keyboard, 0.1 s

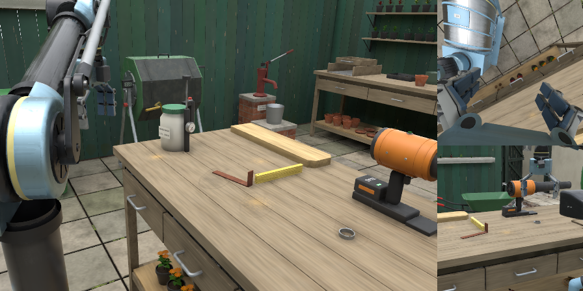R -311 253 890, 0 100 0, 22 0 97, 120. Camera 1454, 1 33 94, 100 -3 0

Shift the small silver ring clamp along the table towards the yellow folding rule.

> d1 x24
